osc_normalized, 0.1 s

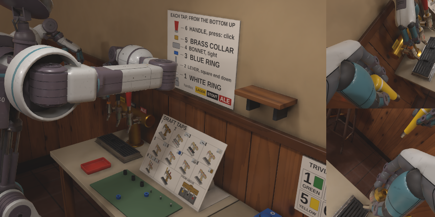R 597 295 299, 2 -6 -100, -10 99 -6, 29, tips 22 33 153, 34 82 155, 9 82 155. L 575 544 407, 0 1 -100, -73 68 0, 19, tips 22 -34 153, 35 -75 154, 9 -74 154. Camera -506 -1230 947, 66 65 -37, 70 -71 0

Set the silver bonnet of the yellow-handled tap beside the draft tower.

[-0.099, -0.029, -0.093, 0.003, 0.003, -0.084, 0.78, 0.000, 0.000, 0.000, 0.000, 0.000, 0.000, 0.000, 0.000, 0.000, 0.000, 0.000, 0.000, 0.000, 0.000, 0.000, 0.92, 0.000, 0.000, 0.000, 0.000, 0.000, 0.000, 0.000, 0.000, 0.000]
